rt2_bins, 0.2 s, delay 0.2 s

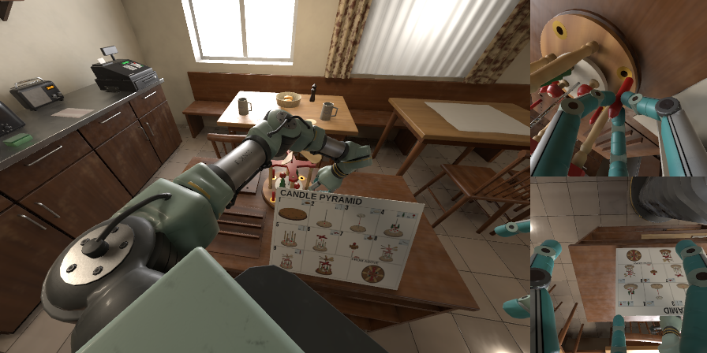R 402 -206 391, 0 0 -100, 0 100 0, 142, tips 0 -82 147, 71 41 147, -71 41 147. L 596 212 116, -4 41 -91, 11 -91 -41, 10, tips 0 12 145, 11 -7 146, -12 -7 146. Base. Head 40 44. Camera 90 52 669, 55 46 -69, 64 -77 0

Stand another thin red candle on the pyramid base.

0 128 128 128 128 128 128 0 128 128 128 128 128 128 128 128 128 128 127 127 128 128 128 255 128 128 128 128 128 128 128 128 128 128 128 128 128 128
